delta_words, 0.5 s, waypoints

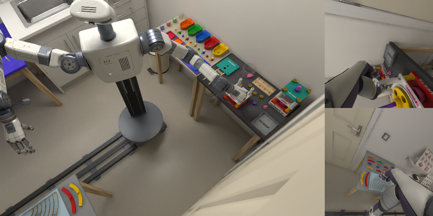R -673 872 312, 0 100 0, 30 0 -95, 96, tips 15 -12 123, 21 106 124, 4 106 125, -13 107 122, -28 104 102. L 446 1126 665, 57 71 41, -61 3 79, 5, tips 15 -33 124, 16 -59 125, 7 -45 62, -10 -43 56, -22 -42 51. Base. Camera 1276, -5 88 47, 100 6 0

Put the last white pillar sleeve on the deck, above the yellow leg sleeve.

R right 0 L down 11 tipaway 0 open 6t500505500i500495501r500501500l500500500 B500500500
